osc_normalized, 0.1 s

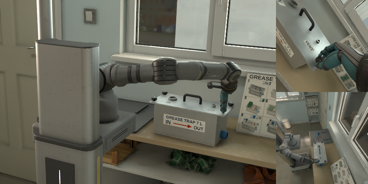R 415 -401 174, 0 0 -100, 98 21 0, 19, tips 12 23 105, 18 55 105, 4 56 104. Base. Camera -1167 -706 692, 88 39 -28, 42 -91 3

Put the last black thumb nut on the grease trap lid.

[0.000, 0.000, 0.000, 0.000, 0.000, 0.000, 0.89, 0.009, -0.001, -0.003, -0.006, 0.001, 0.000, 0.000, 0.000, 0.000, 0.000, 0.000, 0.000]
